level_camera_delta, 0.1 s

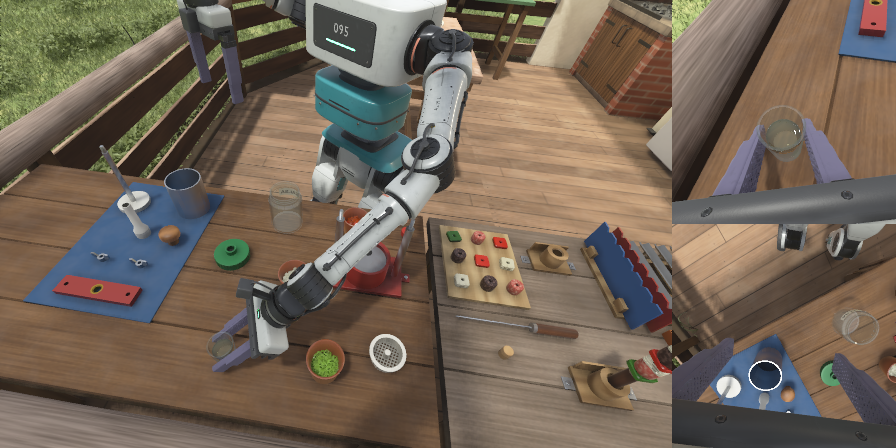R -255 337 730, 0 100 0, 71 0 -70, 128. L -193 637 219, -68 71 -19, -27 0 96, 47. Base. Camera 670, 4 74 67, 100 -6 0

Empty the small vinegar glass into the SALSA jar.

R500500500 L499483503499504500485 B500500500
